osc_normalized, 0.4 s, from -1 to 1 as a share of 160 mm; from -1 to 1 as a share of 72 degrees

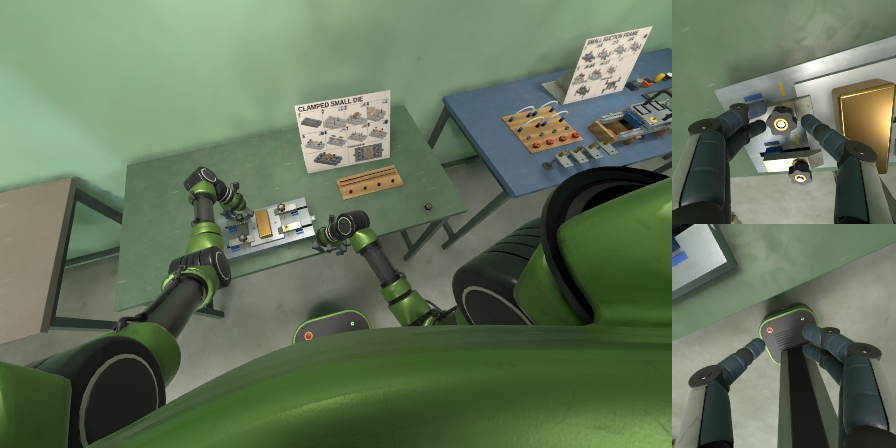R 388 -70 111, 0 0 -100, -26 -97 0, 41, tips 0 -30 146, 12 28 146, -12 29 147. L 622 245 95, 4 13 -99, -33 -93 -13, 38, tips 0 28 146, 12 -27 146, -12 -27 147. Base. Camera 94 -15 957, 42 -11 -90, -25 -97 0

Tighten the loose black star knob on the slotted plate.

[0.000, 0.000, 0.000, 0.000, 0.000, 0.000, 0.35, 0.000, 0.000, 0.000, 0.000, 0.000, 0.000, 0.000, 0.000, 0.000, 0.010, 0.019, -0.001, 0.002, 0.006, 0.663, 0.41, 0.000, 0.000, 0.000, 0.000, 0.000, 0.000, 0.000, 0.000, 0.000, 0.000, 0.000, 0.000]
